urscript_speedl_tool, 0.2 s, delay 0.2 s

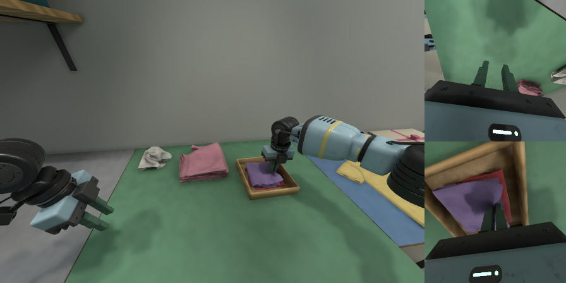R 263 453 440, 2 100 -1, 100 -1 9, 5. L -270 359 185, 28 96 8, -27 0 96, 30. Base. Head -6 34. Camera 499, 0 57 82, 100 0 0

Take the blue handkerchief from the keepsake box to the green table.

speedl(in_tool([0.003, 0.017, -0.005, 0.00, 0.00, 0.00]), a=5) # right
rq_move(208) # right
speedl(in_tool([0.000, 0.000, 0.000, 0.00, 0.00, 0.00]), a=5) # left
rq_move(186) # left
set_base([0.000, 0.000, 0.00])
set_head([0.00, 0.00])
